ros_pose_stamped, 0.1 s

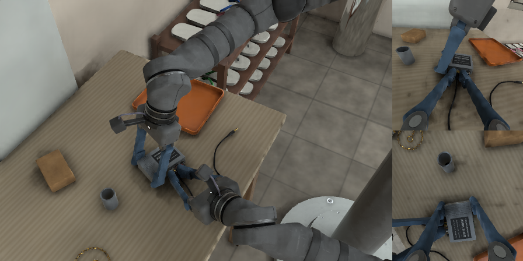R 707 37 22, 24 20 -95, 59 -81 -2, 64. L 637 56 22, 54 -72 -43, -81 -59 -2, 9. Camera 623 516 764, -4 -62 -78, -100 6 0
right_pose: {position: {x: 0.7067, y: 0.0368, z: 0.0224}, orientation: {x: -0.940, y: -0.305, z: -0.146, w: 0.056}}
right_gripper: {position: 0.0641}
left_pose: {position: {x: 0.6374, y: 0.0562, z: 0.0217}, orientation: {x: 0.750, y: -0.388, z: 0.481, w: 0.233}}
left_gripper: {position: 0.0091}

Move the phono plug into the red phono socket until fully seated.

right_pose: {position: {x: 0.7102, y: 0.0305, z: 0.0220}, orientation: {x: -0.937, y: -0.311, z: -0.148, w: 0.052}}
right_gripper: {position: 0.0542}
left_pose: {position: {x: 0.6306, y: 0.0673, z: 0.0207}, orientation: {x: 0.732, y: -0.422, z: 0.502, w: 0.185}}
left_gripper: {position: 0.0000}
